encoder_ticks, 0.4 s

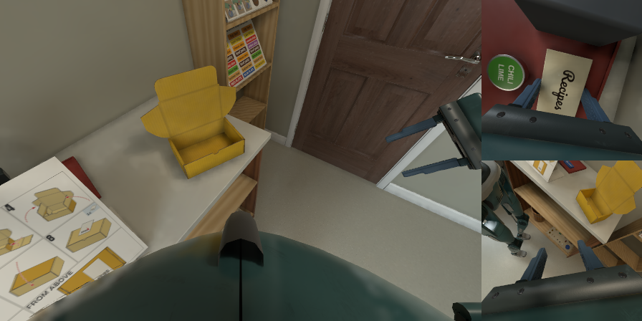R joints 86 95 -84 115 -47 70 -102, 355 -307 274, 12 71 -69, 88 25 41, 60. L joints 74 62 -119 31 -65 65 -76, 386 694 21, -12 11 -99, 69 73 0, 75. Torso joints 492. Base. Head 0 50. Camera 106 -1 555, 64 0 -77, 0 -100 0
3024,3129,1095,3360,1512,2849,891,60,2891,2749,698,2399,1308,2784,1179,75,492,0,0,2048,2048,2618

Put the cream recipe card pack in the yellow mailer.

3024,3130,1095,3360,1513,2850,890,60,2942,2785,685,2466,1269,2786,1211,66,492,0,0,2048,2047,2617
